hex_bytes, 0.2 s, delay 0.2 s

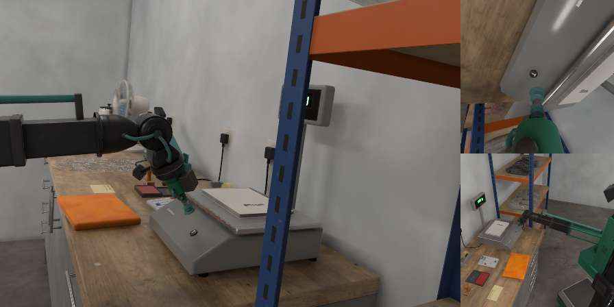R -60 248 775, 44 87 23, 21 -35 91, 40. Camera 362, 2 14 99, 99 -11 0

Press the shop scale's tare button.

7FD801803800800800000
